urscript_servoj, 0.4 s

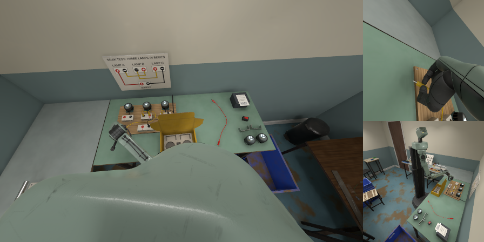R joints -68 11 96 -7 -67 -14, 315 534 46, 26 -4 -97, 22 98 2, 0, tips 23 42 128, 25 65 131, 8 54 76, -14 51 68. Torso joints 686. Base. Camera 94 21 850, 48 15 -86, 31 -95 0
servoj([-1.1901, 0.1860, 1.6787, -0.1158, -1.1629, -0.2391])
rq_move(255)
set_thumb([0.023, 0.042, 0.128])
set_index([0.025, 0.065, 0.131])
set_middle([0.008, 0.054, 0.076])
set_ring([-0.014, 0.051, 0.068])
set_torso([0.686])
set_base([0.000, 0.000, 0.0000])

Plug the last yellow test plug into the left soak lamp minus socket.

servoj([-1.2759, 0.2260, 1.5714, -0.5748, -1.0190, -0.2302])
rq_move(254)
set_thumb([0.025, 0.055, 0.122])
set_index([0.028, 0.052, 0.123])
set_middle([0.008, 0.054, 0.077])
set_base([0.000, 0.000, 0.0003])
